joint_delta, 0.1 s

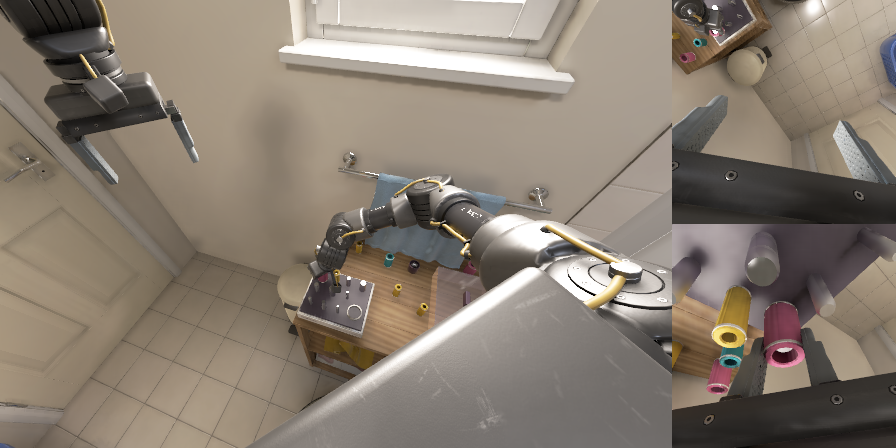R joints 60 29 -102 86 -45 -38 131, 531 -206 100, 33 2 -94, -7 100 0, 35. L joints 131 0 -118 73 -77 47 158, 556 65 626, 0 0 -100, 0 100 0, 110. Torso joints 874. Base. Camera 118 -37 866, 58 -31 -76, -47 -88 0

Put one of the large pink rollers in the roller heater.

R500500501496499507499519 L500500499499500501499500 B500500500
